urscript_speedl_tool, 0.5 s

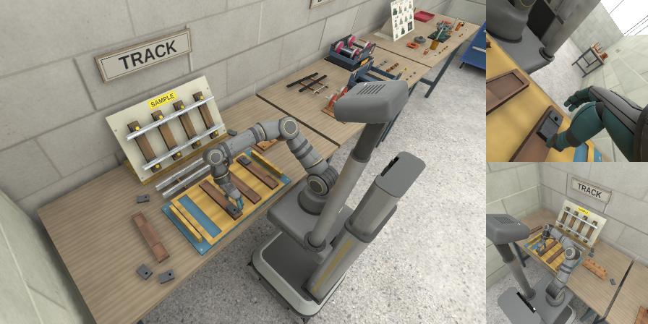R 2 897 593, -1 100 -3, 68 -1 -73, 58, tips 13 3 105, 18 74 105, 3 74 105. Base. Camera 969, 3 74 67, 100 -4 0

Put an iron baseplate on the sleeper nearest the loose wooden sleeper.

speedl(in_tool([0.001, 0.000, -0.003, 0.00, 0.00, 0.00]), a=5)
rq_move(73)
set_thumb([0.000, 0.000, 0.000])
set_index([0.000, 0.000, 0.000])
set_middle([0.000, 0.000, 0.000])
set_base([-0.001, 0.002, 0.000])
